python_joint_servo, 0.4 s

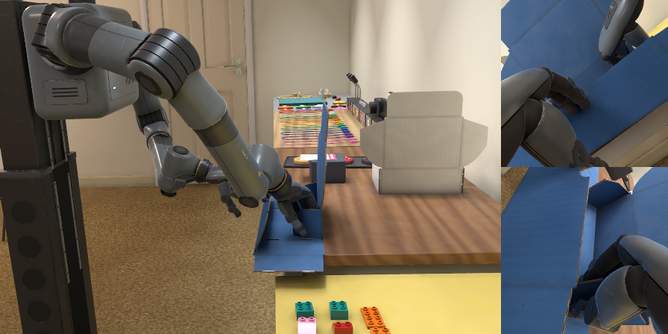R joints 69 51 -115 93 -21 -15 79, 550 -80 800, 37 -12 -92, 36 93 2, 0, tips 16 36 123, 24 50 123, 6 51 123, -13 52 119. L joints 2 37 -70 108 -59 -64 97, 415 41 826, 52 -2 -85, -85 5 -52, 69, tips 16 -5 124, 27 -88 125, 6 -92 124, -16 -89 121. Torso joints 708. Base. Camera 511 -1220 1247, -7 97 -25, 100 6 -4
right.servo_j([1.211, 0.896, -2.013, 1.618, -0.359, -0.255, 1.377])
right.gripper.move(0.000)
right.move_thumb(0.016, 0.036, 0.123)
right.move_index(0.024, 0.050, 0.123)
right.move_middle(0.006, 0.051, 0.123)
right.move_ring(-0.013, 0.052, 0.119)
left.servo_j([0.039, 0.637, -1.220, 1.879, -1.022, -1.112, 1.691])
left.gripper.move(0.069)
left.move_thumb(0.016, -0.005, 0.124)
left.move_index(0.027, -0.088, 0.125)
left.move_middle(0.006, -0.092, 0.124)
left.move_ring(-0.016, -0.089, 0.121)
torso.move(0.708)
base.move(0.000, 0.000, 0.000)

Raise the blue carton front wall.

right.servo_j([1.174, 0.869, -1.999, 1.558, -0.368, -0.219, 1.374])
right.move_thumb(0.019, 0.051, 0.119)
right.move_index(0.024, 0.045, 0.121)
right.move_middle(0.006, 0.049, 0.122)
right.move_ring(-0.013, 0.054, 0.120)
left.servo_j([0.148, 0.623, -1.151, 1.918, -0.504, -1.090, 1.377])
left.gripper.move(0.070)
left.move_thumb(0.017, -0.005, 0.124)
left.move_index(0.027, -0.089, 0.125)
left.move_middle(0.006, -0.093, 0.125)
